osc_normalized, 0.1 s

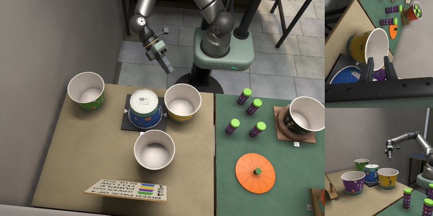R 345 -241 195, 58 61 -54, 36 40 84, 22. Base. Camera 925 -237 1011, -44 -2 -90, -8 100 2

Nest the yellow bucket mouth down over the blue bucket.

[0.004, 0.045, -0.007, -0.150, -0.143, 0.174, 0.61, 0.000, 0.000, 0.000]
